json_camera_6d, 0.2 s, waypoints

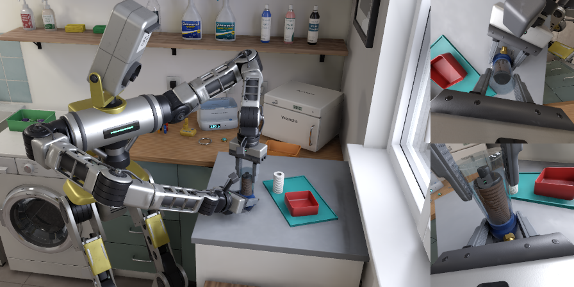R 102 177 1440, 61 2 79, 75 31 -59, 58. L 102 105 1402, 0 88 47, -84 -25 48, 46. Base. Camera 851, 0 -89 -46
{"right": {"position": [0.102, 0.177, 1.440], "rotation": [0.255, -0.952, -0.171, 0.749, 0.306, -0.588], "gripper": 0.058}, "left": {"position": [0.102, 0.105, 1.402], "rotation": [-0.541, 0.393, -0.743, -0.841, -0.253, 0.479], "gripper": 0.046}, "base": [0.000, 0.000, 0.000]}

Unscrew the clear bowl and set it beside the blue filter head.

{"right": {"position": [0.102, 0.178, 1.441], "rotation": [0.255, -0.952, -0.172, 0.746, 0.307, -0.591], "gripper": 0.045}, "left": {"position": [0.101, 0.101, 1.400], "rotation": [-0.330, 0.441, -0.835, -0.944, -0.154, 0.292], "gripper": 0.034}, "base": [0.000, 0.000, 0.000]}
